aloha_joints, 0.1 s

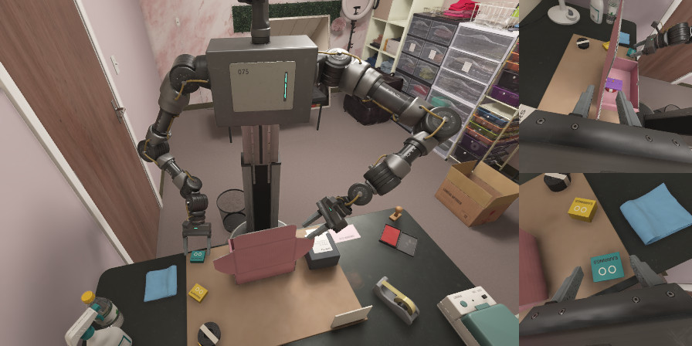R joints -7 38 -55 97 31 -40 -136, 368 -300 787, 64 -5 -76, -7 -100 0, 84. L joints 68 48 -107 109 -17 1 -123, 456 128 1012, 13 -75 -64, -99 -17 0, 40. Torso joints 935. Base. Camera 961 -57 1709, -76 3 -65, 6 100 -2
[1.183, 0.845, -1.867, 1.905, -0.301, 0.010, -2.151, 0.37, -0.123, 0.655, -0.966, 1.684, 0.533, -0.702, -2.366, 0.77, 0.935, 0.000, 0.000, 0.000]

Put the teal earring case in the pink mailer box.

[1.183, 0.845, -1.867, 1.906, -0.301, 0.009, -2.151, 0.37, -0.115, 0.637, -0.969, 1.632, 0.519, -0.670, -2.348, 0.77, 0.935, 0.000, 0.000, 0.000]
